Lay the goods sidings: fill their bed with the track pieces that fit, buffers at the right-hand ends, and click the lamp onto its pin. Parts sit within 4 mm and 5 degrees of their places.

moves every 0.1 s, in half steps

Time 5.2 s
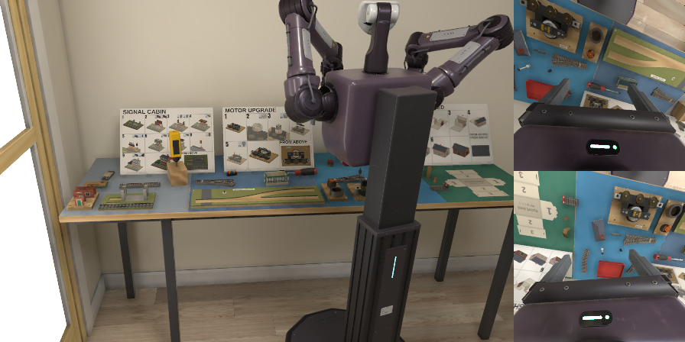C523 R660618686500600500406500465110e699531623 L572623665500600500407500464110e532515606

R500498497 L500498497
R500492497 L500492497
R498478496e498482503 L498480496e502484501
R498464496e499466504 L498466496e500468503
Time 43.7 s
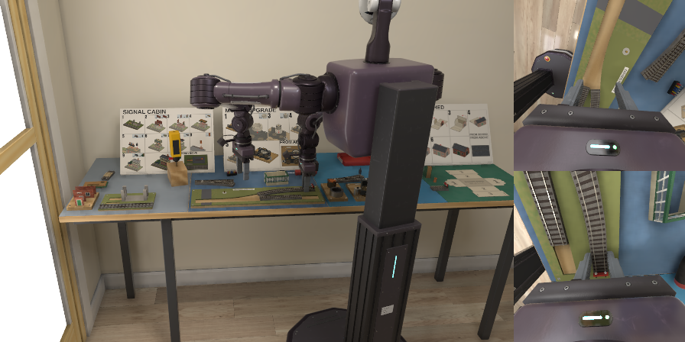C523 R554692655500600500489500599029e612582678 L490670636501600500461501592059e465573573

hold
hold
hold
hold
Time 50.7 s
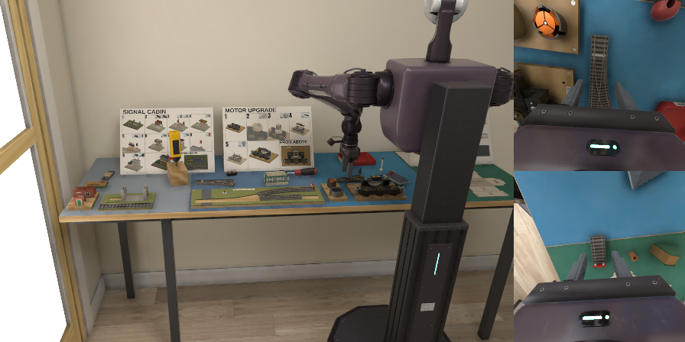C523 R698689668500600500492500600047e758578651 L602689686500600499486501599059e545583656

R499532494 L498530496
R500528497e496522502 L498526496
R500520497e498520499 L500520497
R500510497e497512500 L500512497
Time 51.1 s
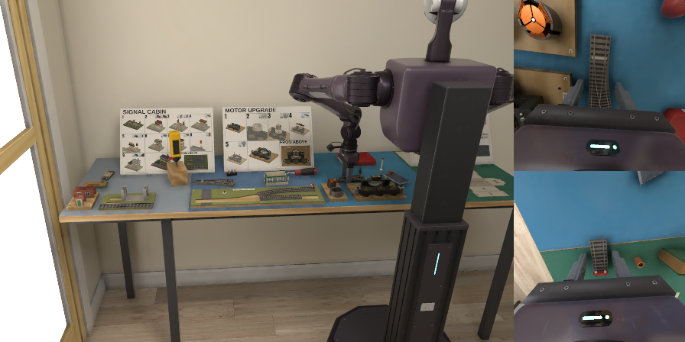C523 R698694667500600500492500600047e757582652 L602694686500600499486501599059e546586656

hold
hold
R500498497500500500460 L498498499500500500460
R500498497500500500460 L498498499500500500460
R498500499500500500460 L500498500500500500460
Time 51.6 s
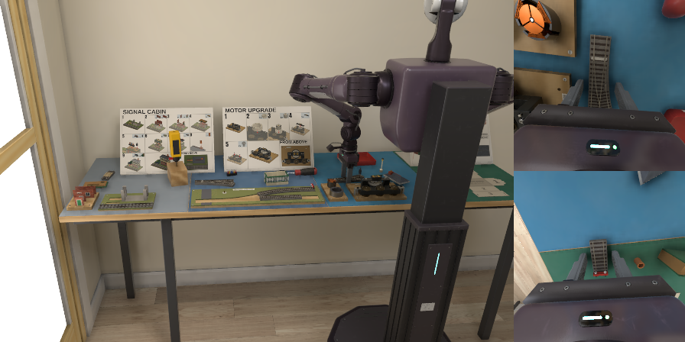C523 R698694668500600500492500600047e757582652 L602695686500600499486501599059e546587656

hold
R500498497500500500466 L500498497500500500460
L498498496500500500490
L500498497500500500490
L498498499500500500490
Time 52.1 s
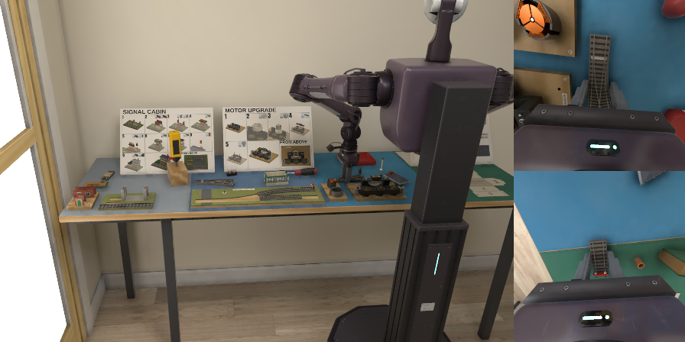C523 R698694667500600500492500600029e757582652 L602695686500600499486501599040e547587656

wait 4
L500500497
hold
hold
hold
R498482499 L500482497
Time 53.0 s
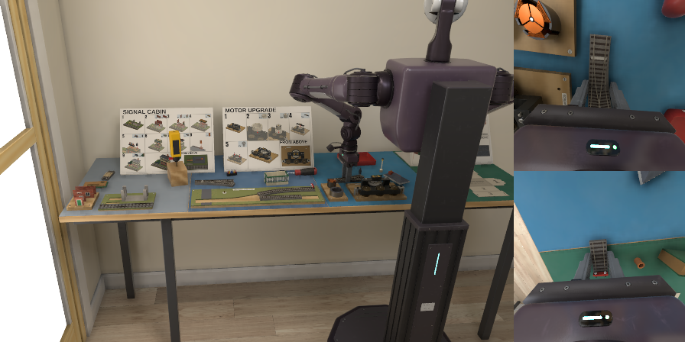C523 R698694667500600500492500600029e757582652 L602695686500600499486501599040e547587656

R498462499 L500460497
R498438499 L498438499
R500422497 L500424497
R500422497 L498420499
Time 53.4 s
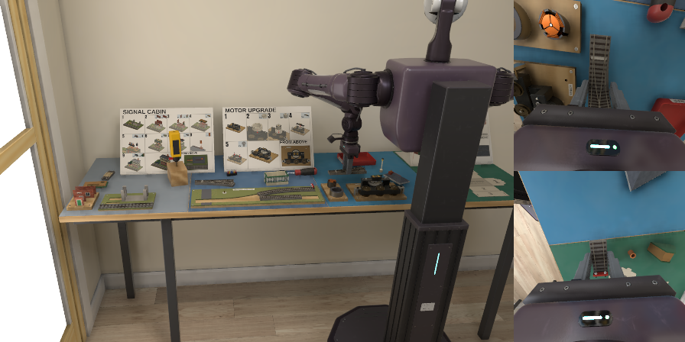C523 R698682668500600500492500600029e760578648 L602683686500600499486501599040e544581655

R498430499 L498428499
R498446499 L498446499500500500500
R498464499 L498464499e499476502
R498482499e499490504 L500482497
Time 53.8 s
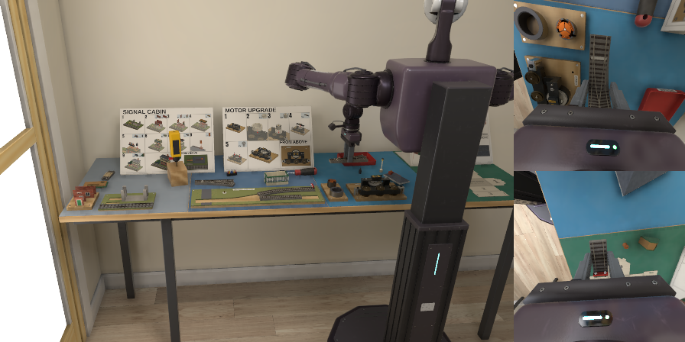C523 R698670668500600500492500600029e762574645 L602670686500600500486501599040e542575654

hold
hold
R500500497
hold
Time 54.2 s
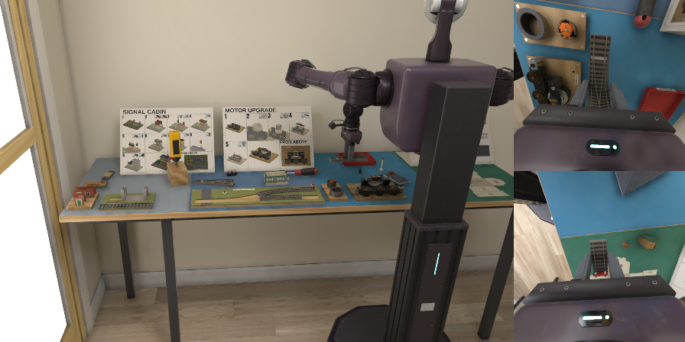C523 R698670668500600500492500600029e762573645 L602670686500600499486501599040e542574654

B499504500
B499512500
B498520500
B496528500
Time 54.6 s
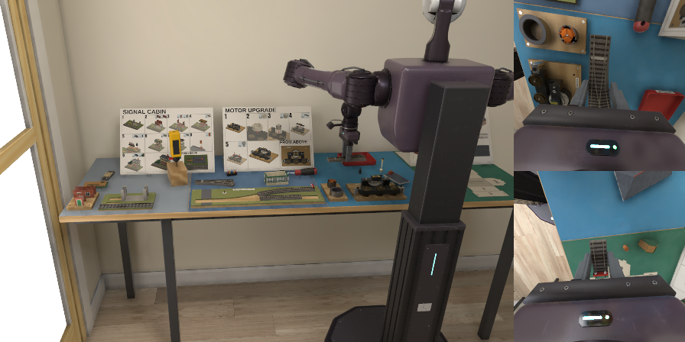C523 R696670667500600500492500600029e757573645 L600670686500600499486501599040e537574653

B495536501
B495543501
B494549500
B493554500
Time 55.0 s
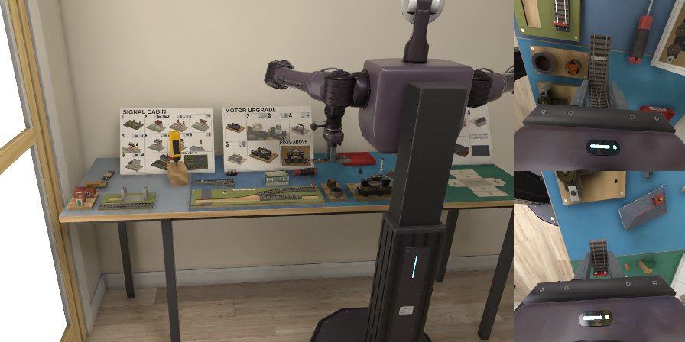C523 R675670662500600500492500600029e739573641 L580670681500600499486501599040e519574648

B492559500
B492562501
B492565501
B492566501
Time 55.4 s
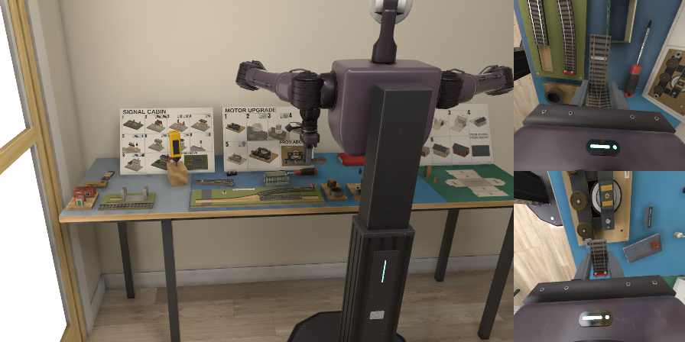C523 R652670657500600500491500600029e713573634 L557670675500600499486501599040e492574642

B491567501
B491566501
L500498497 B492564500
B492561500
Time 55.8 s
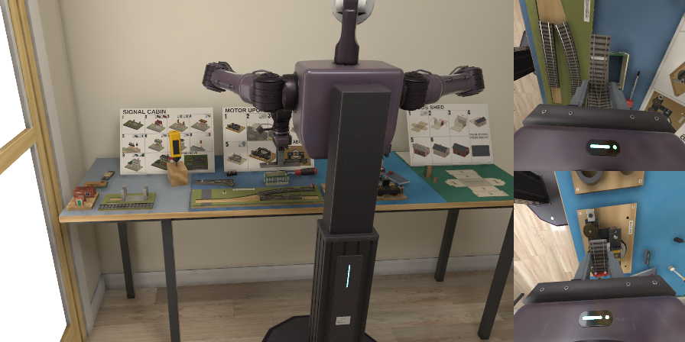C523 R623670650500600500491500600029e684573628 L527670668500600499486501599040e464574635

B492558501
B493553501
B494548500
B495542500
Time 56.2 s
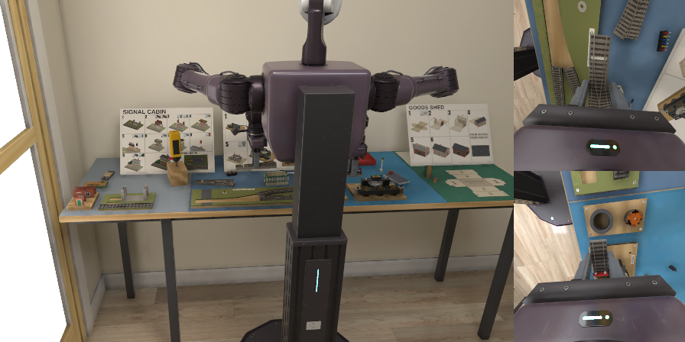C523 R596669644501600500491500600029e661573622 L500670662501600499485501599040e440574629

B496535501
B497527501
B498519500
B498511500
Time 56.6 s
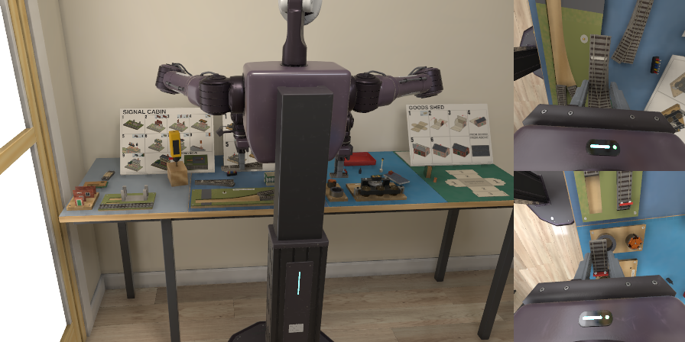C523 R583669641501600500491500600029e648573620 L487670659501600499485501599040e428574626

hold
hold
hold
hold
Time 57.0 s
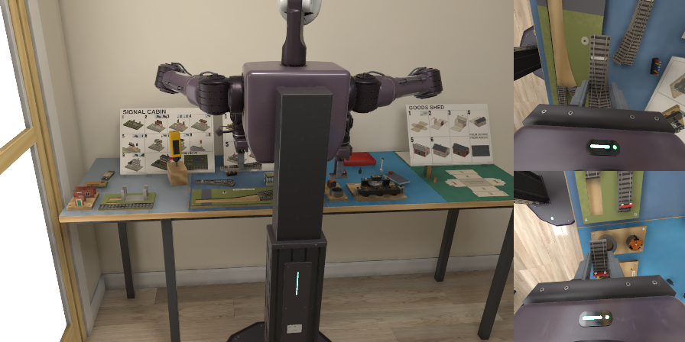C523 R583670641500600500491500600029e647573619 L487670658500600499485501599040e427574626

hold
hold
hold
hold
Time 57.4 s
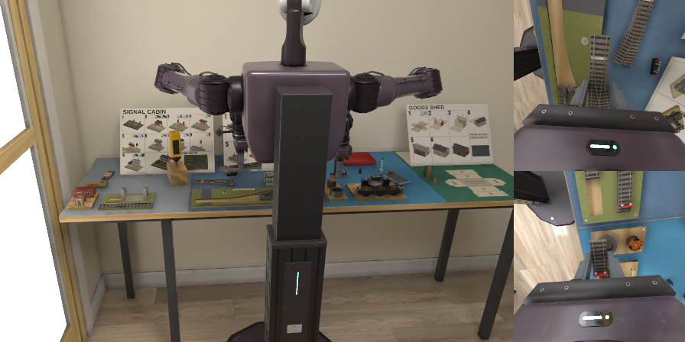C523 R583670641500600500491500600029e647573619 L487670658500600499485501599040e427574626

hold
R479498495 L501498474
R453498494 L502498448500502500500
R426500490500498500500 L499498421500504500500
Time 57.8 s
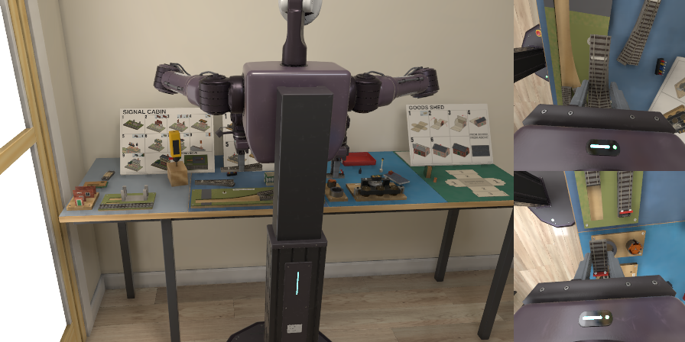C523 R580670640500600500491500600029e644573624 L488670655500600499486501599040e425574624

R408506489500496500500 L491502404500506500500
R408526489 L486522405
R424546491500498500500 L484542418498504499500e477522477
R456560494 L490560452e492528490
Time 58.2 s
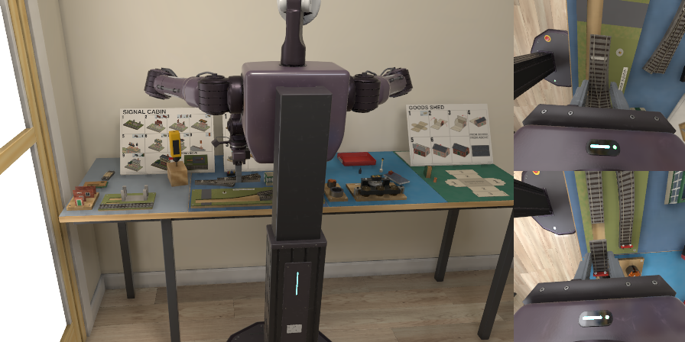C523 R561674638501600499489501599029e627578640 L486673636500600500489500599040e419578619

R488566496e475532514 L499570484e506532502
R504554498 L502558497
R506534499 L503536500
R502516497 L500516497
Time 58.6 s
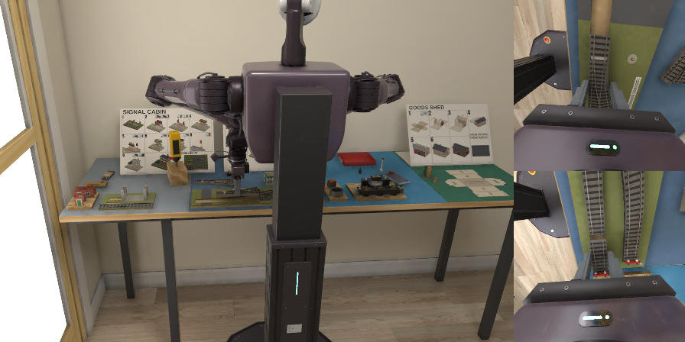C523 R558687638500600499489501599029e623583642 L485687632500600499490501599040e420584619

L500504497
hold
hold
R500498500
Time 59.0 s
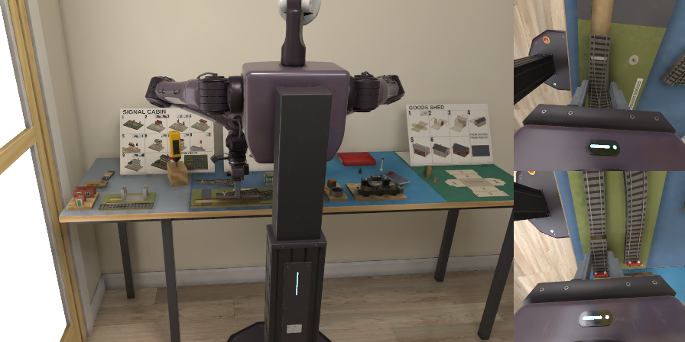C523 R558688638500600500489500599029e623584642 L485688632501600499490501599040e420584619

hold
hold
L501498498
hold
L501498498
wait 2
R500504497 L498502496
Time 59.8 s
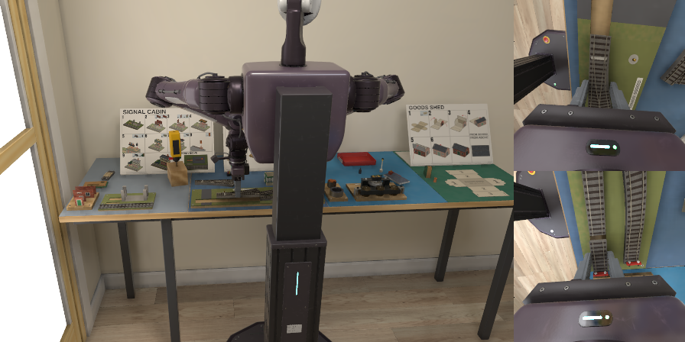C523 R558688638500600500489500599029e623584642 L485688632501600499490501599040e421584619

R500508497 L496508495
R500510497 L498512496
R498512499500502500500 L500512497
R495510497 L504508498
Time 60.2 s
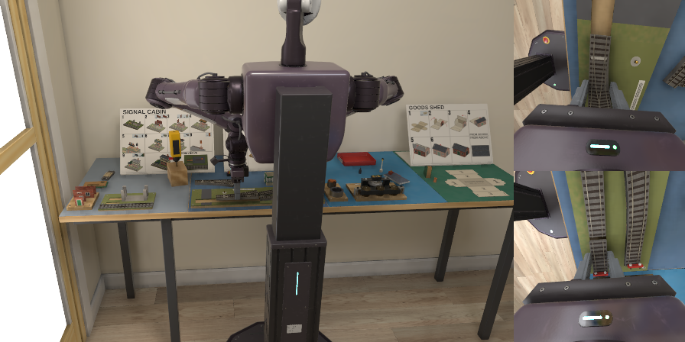C523 R558690638500600500489500599029e622585642 L485690632501600499490501599040e421585619

R491508496 L508508499
R494508498 L507508500
R498510499 L503510500
L500506497
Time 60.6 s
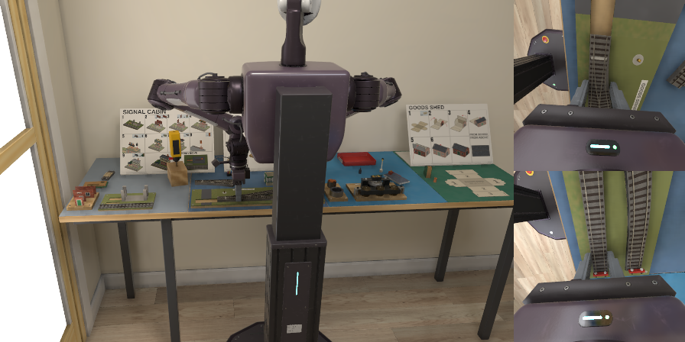C523 R557692638500600500489501599029e621587643 L486692632500600499490501599040e422587620

L500502497
hold
hold
R501502498500500500514 L500500497502500501514
hold
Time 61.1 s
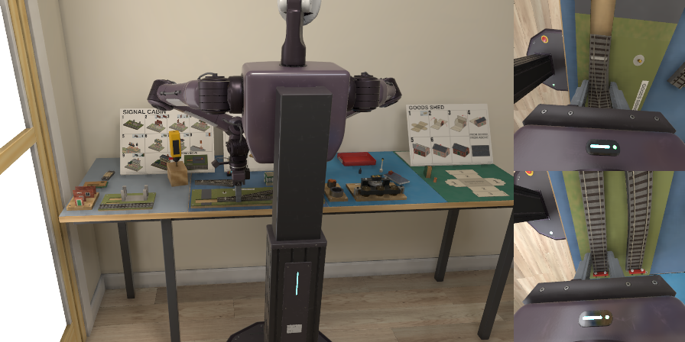C523 R557692638500600500489500599029e621587643 L486692632501600499490501599040e422587620

hold
hold
hold
R500500497
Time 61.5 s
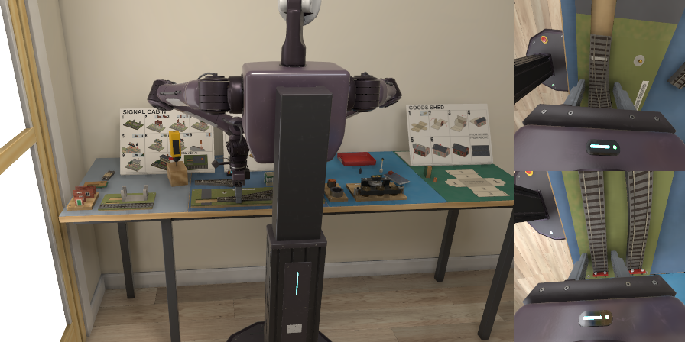C523 R557693638500600500489500599043e621587642 L486692631500600500490500599054e422587620

R500492497 L501490498
R500476497 L500476500
R500454500 L500456500
R500434497 L501436498
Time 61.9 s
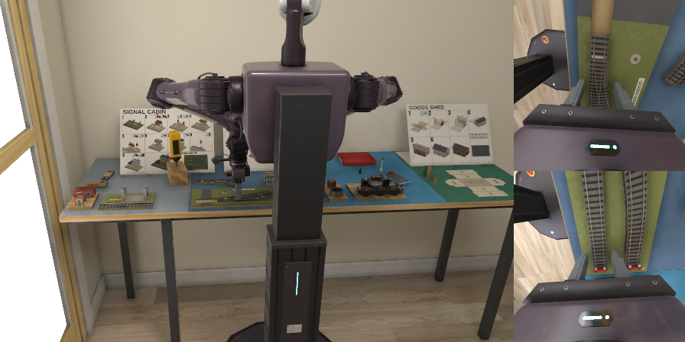C523 R557687638500600500489500599043e622584642 L486687632500600500490500599054e421585619

R500426497 L501426498
R501430498 L500430497e492462497
R501444498 L500444497e497462500
R498458499e499468502 L500460500e500470503
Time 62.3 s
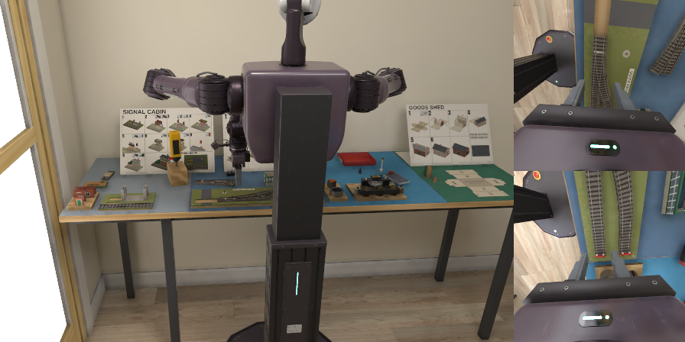C523 R557674638500600500489500599043e624577642 L486674632500600500490500599054e419576619

R498474499e495472504 L500476500e502478504
hold
L500496497
R501500498
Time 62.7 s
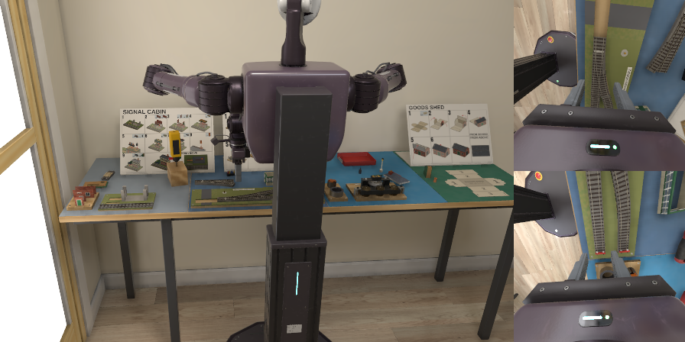C523 R556669638500600500489500599043e624573642 L486670632500600500490500599054e419573619

hold
L501500498 B502501500
B510506500
B520512500
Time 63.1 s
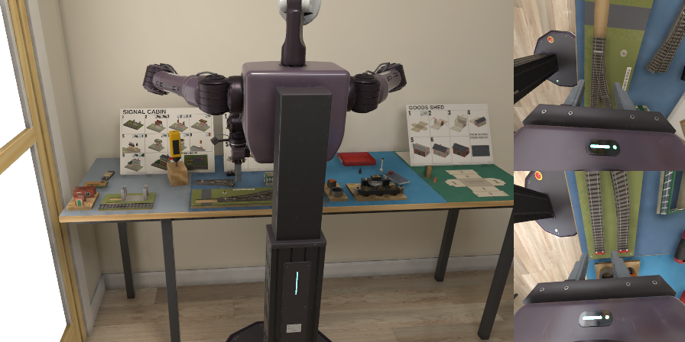C523 R556669639500600500489500599043e623573644 L485669633500600500490500599054e418573620

B530518500
B537523500
B542526499
B543527499
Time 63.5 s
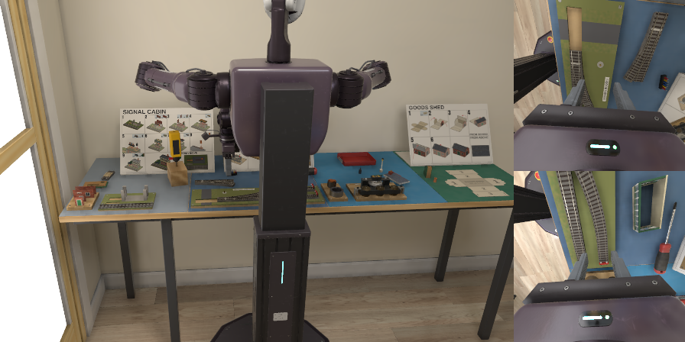C523 R544670654500600499490501599043e612573658 L473670648500600500490500599054e407573634

L502498494500500500500 B542526500
B539523500
B533519499
B524515499
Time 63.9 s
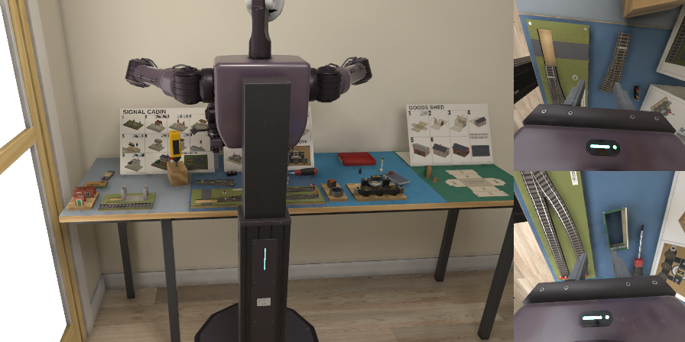C523 R532670670501600499490501599043e600573673 L461670664501600499490501599054e395573651

L503496495 B514509500
hold
hold
hold
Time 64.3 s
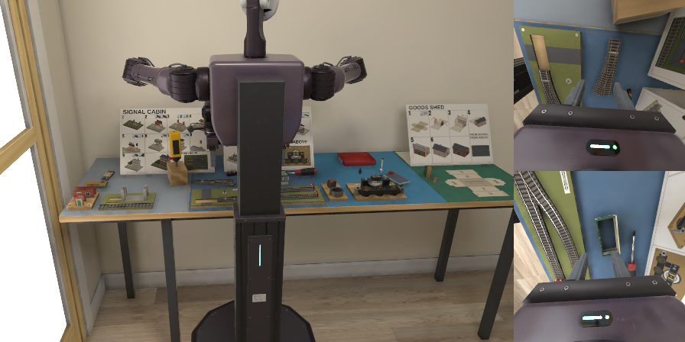C523 R529669673500600500490500599043e597573677 L459670666500600500490500599054e392573654

hold
hold
hold
hold
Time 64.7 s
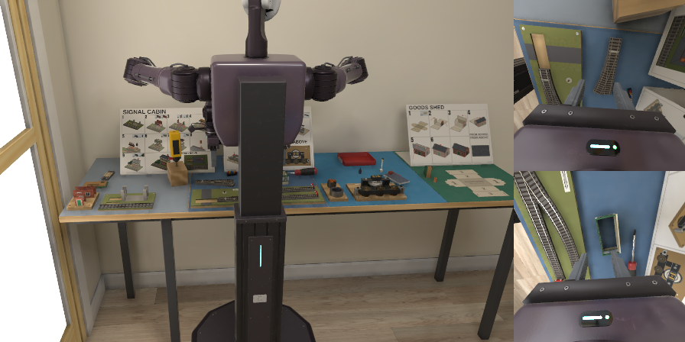C523 R530670673500600499490501599043e597573677 L459670667500600499490501599054e392573654

hold
hold
hold
R519500508500512500500 L487482508500496500500
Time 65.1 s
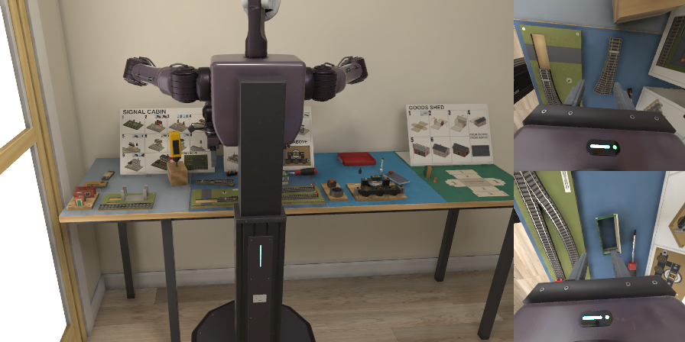C523 R530670673500600500490500599043e597573677 L459670666500600500490500599054e392573654

R541500521500524500500 L472460519500490500500e479466478
R565498533500538500500 L459438527500486500500e476444468
R582498540500548500497 L450424533500482500500e477434460
R591498544500554500500 L444418539500480500500e479428454
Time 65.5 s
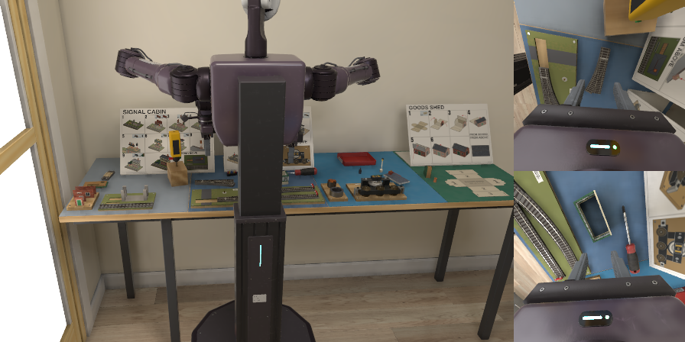C523 R543670680500600499517501599043e609573667 L450657673501600500480500598054e387563647

R592498547501554498500 L443416540499480502500e486426456
R592500547501554498500 L441416542499480502500e490444462
R592500547501556498500 L441416542500478500500e493450461
R590498546501556498500 L441418542500478500500e498456467
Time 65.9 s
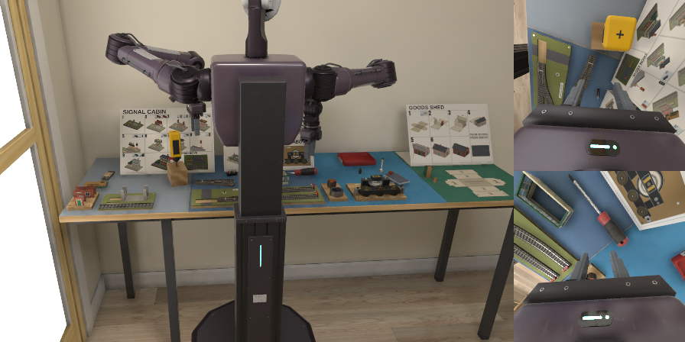C523 R563670691500600499556500583040e620572654 L438639682501600500464501593054e383549636

R590498546501554498500 L439420543500480500500e506456475
R592498542500554500500 L434428546499478502500e509460484
R595498539500554500500 L427438552499474502497e518460495
R595498535501556498497 L421460554499472502500e517472504
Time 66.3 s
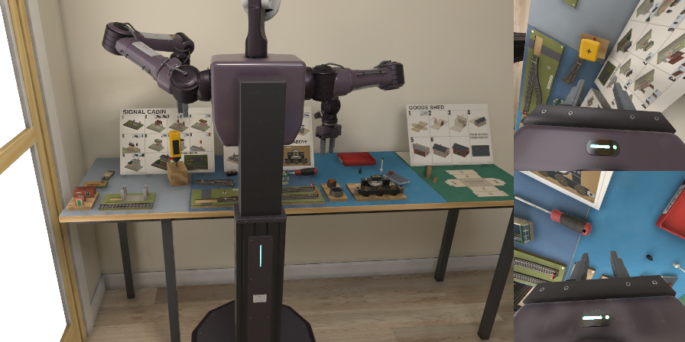C523 R584670700500600499585501553040e625573646 L423623693501600499448501586054e385541631

R596498530501556498500 L414480560502470501500e514488515
R598498524501554498500 L412504560502470501500
R599498518501554498496 L414524557502470501500
R602498515501554498500 L414546543500470503500
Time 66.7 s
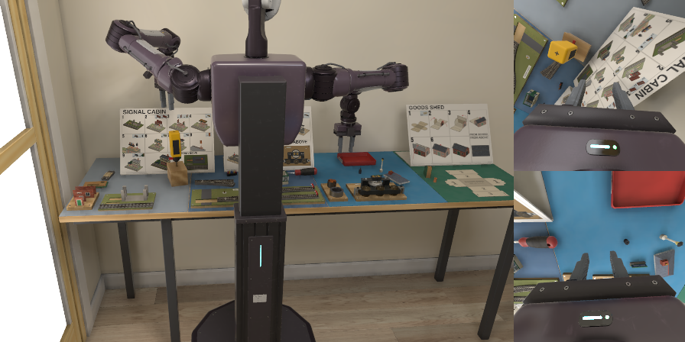C523 R606670706500600499599500513036e627573641 L404623706501600499430501572051e387541635

R600498514500554500500 L415560524500472503500
R601498512501556498500 L415564497502472501500
R600498511501554498500 L414564477502472501500
R598496513501554498500 L414564459502472501500
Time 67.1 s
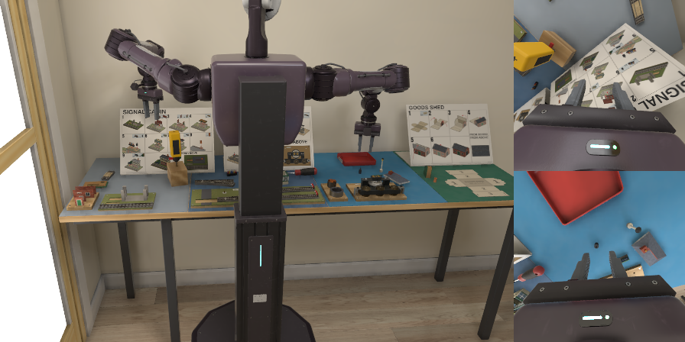C523 R628670710500600499596500471036e627574641 L386636708500600499416501555051e383548635

R597498514501552498497 L417562454502474501500
R585504511501546498500 L418560453500474500500e472550471
R566510507501536498497e480504540 L418558453500474500497e477554474
R537518504501520498497 L417560452500474500500e479548473
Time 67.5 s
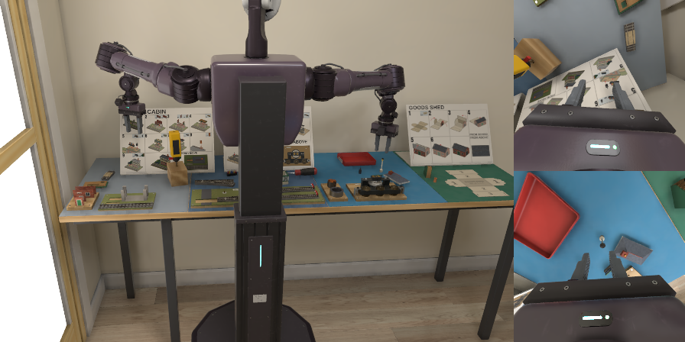C523 R647671712500600499580500440036e624575647 L368650698501600499407501537051e377559628

R510520502501506498497 L418558453502474501500e485542480
R501516496 L418558453502472501500e489544485
L418560453500474500500e493540493
L424566455500476500500e498536503
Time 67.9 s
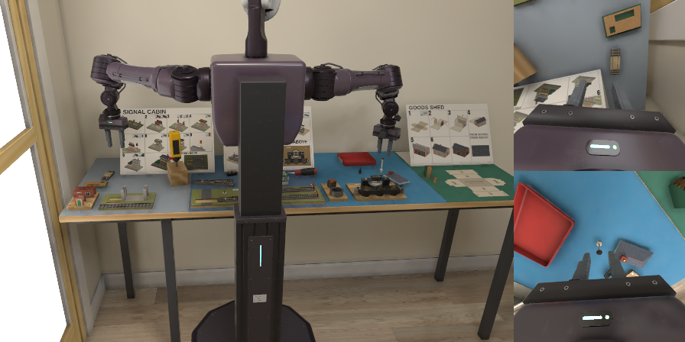C523 R648674713500600500578500437033e623576649 L350663688501600499401501517048e374568623

L433570460500478503500e499536509
R498500499 L458576473500486503500
L482576487500494500500
L495558497
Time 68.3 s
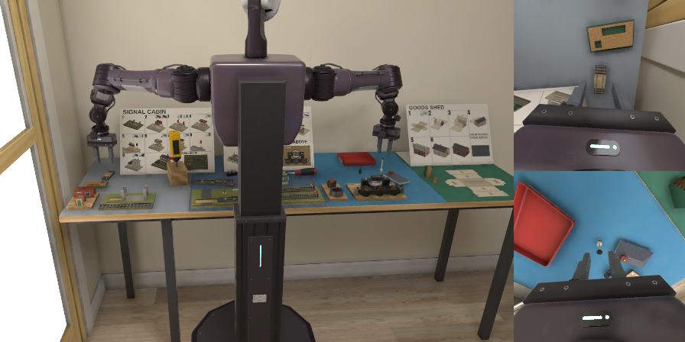C523 R648674713501600500578499438033e623576649 L340678682500600499400500506048e375576626

L501538498
L502516497
hold
hold
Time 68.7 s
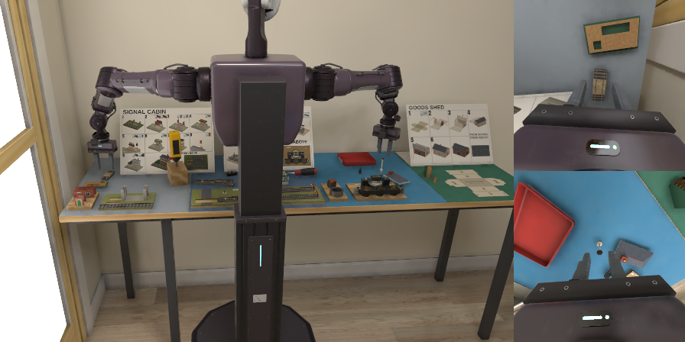C523 R648674713500600500578500438033e623576649 L339685682501600499400501506048e375578628

L501498498
R500502497 L501502498
R500518497 L500514500
R500536497 L498526499
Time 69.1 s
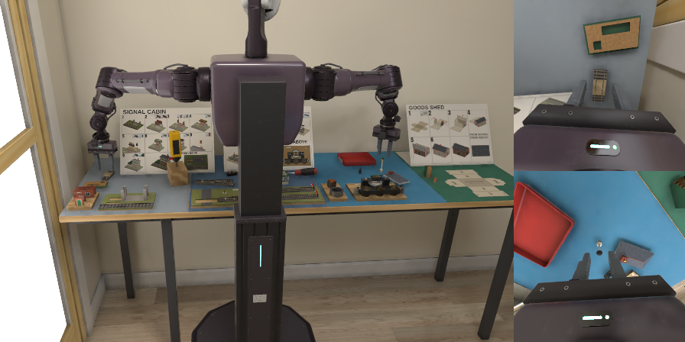C523 R648675713500600500578500438033e623577649 L339686682500600499400501506048e376579628

R500556497 L500530500
R500566497 L501530498
R501560496 L501526498
R500544497 L500520497
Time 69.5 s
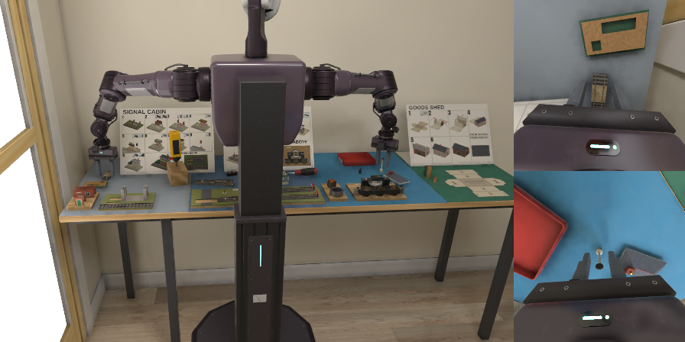C523 R648688713500600499578499438033e620583653 L339693682501600499400501506048e377583631

R500532497 L500510497
R500524497
R500512497
hold
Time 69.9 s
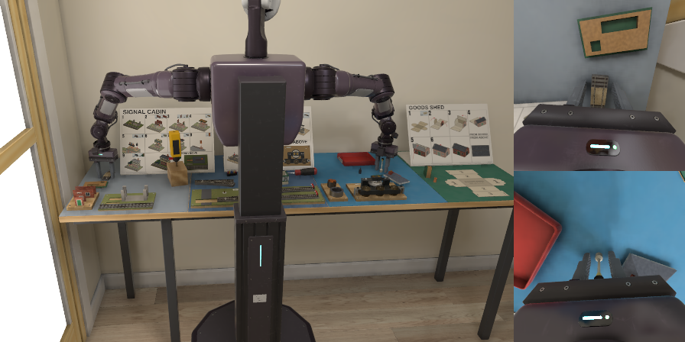C523 R648695713500600500578500438033e618586655 L339695682500600499400501506048e378584632

hold
R500498497500500500467 L501498498500500500460
L501498498500500500460
L501498498500500500460
hold
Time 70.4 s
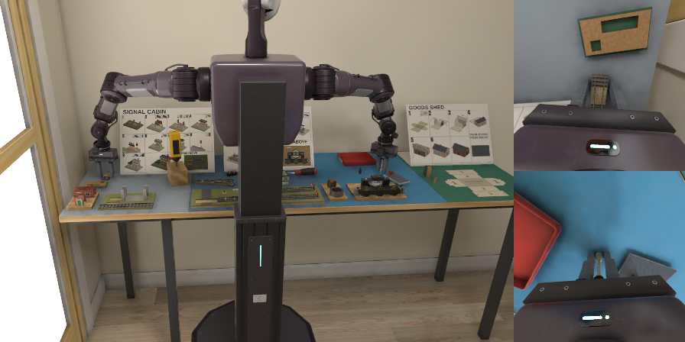C523 R648695713500600500578500438018e618586655 L339695682500600499400501506040e378584632

L500498497500500500460
hold
L502500497
hold
